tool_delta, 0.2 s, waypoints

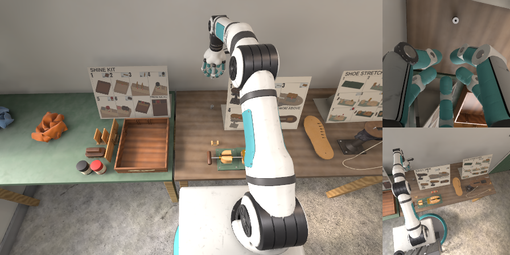R 114 665 756, 0 100 -1, -67 0 -74, 28, tips 0 -23 146, 21 -7 146, 13 18 146, -13 17 146, -21 -7 146. Base. Camera 917, 0 84 54, 100 0 0

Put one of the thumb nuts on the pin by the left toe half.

R492498539500499496501t500500500i501500500m500501500r499501500l499500500 B500500500
